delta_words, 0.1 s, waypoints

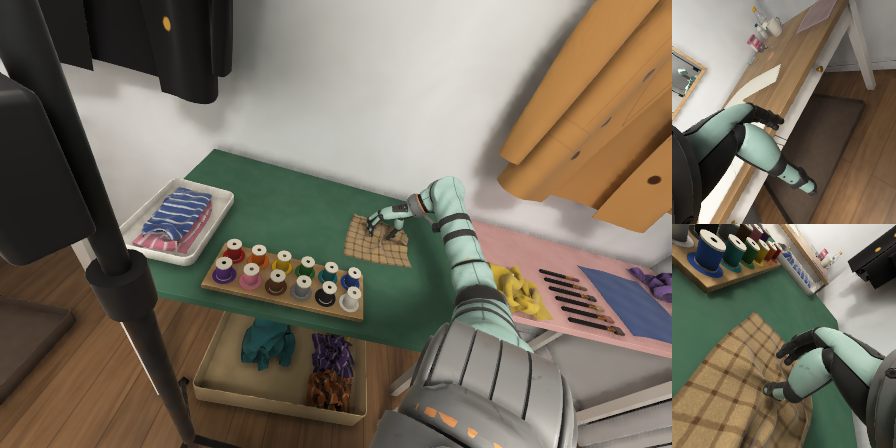R 254 461 545, -3 100 0, -99 -3 14, 39, tips 12 13 104, 20 64 106, 3 65 106. L -541 329 32, 0 100 0, 89 0 -46, 81, tips 13 10 103, 18 -89 104, 3 -89 105. Base. Head -55 30. Camera 497, 17 63 76, 97 -26 0

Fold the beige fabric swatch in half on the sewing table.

R left 2 down 8 near 4 ccw 1 open 1t500500500i498502500m501500500 L right 0 ccw 1 B500500500 E502500
